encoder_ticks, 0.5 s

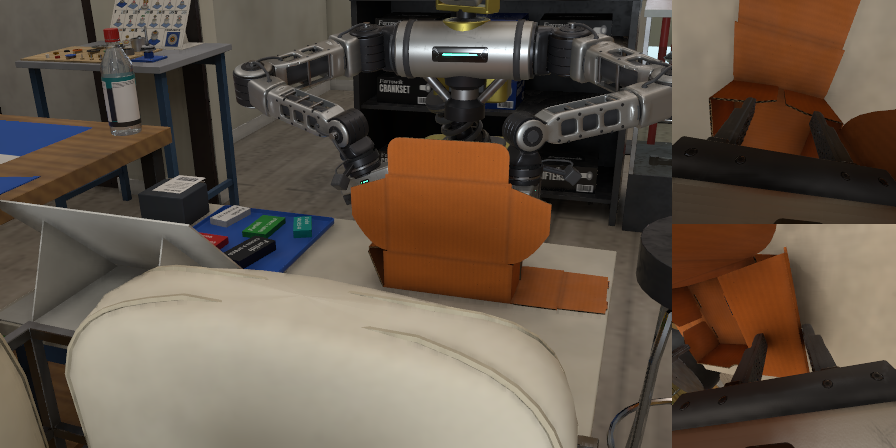R joints 81 41 -95 105 90 -61 64, 424 -71 86, 1 38 -92, -2 -92 -38, 44. L joints 82 43 -93 102 -98 82 -32, 441 172 85, 1 0 -100, 100 -3 1, 67. Torso joints 329. Base. Camera 1684 283 640, -87 -32 -38, -33 94 -4
2969,2510,969,3243,3075,1356,2772,44,2984,2535,987,3211,935,2986,1688,67,329,0,0,2048

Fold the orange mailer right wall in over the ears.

3003,2347,922,3148,3062,1212,2862,33,2973,2532,980,3202,933,2979,1683,68,328,0,0,2048
